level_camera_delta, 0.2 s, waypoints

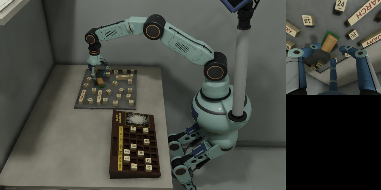R -254 883 1360, -1 100 0, -93 -1 -36, 50, tips 0 -45 147, 23 13 147, -23 13 147. Base. Camera 960, 1 60 80, 100 -2 0

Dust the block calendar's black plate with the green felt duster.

R500515500500500500499t500501500i500500500m500500500 B500501500
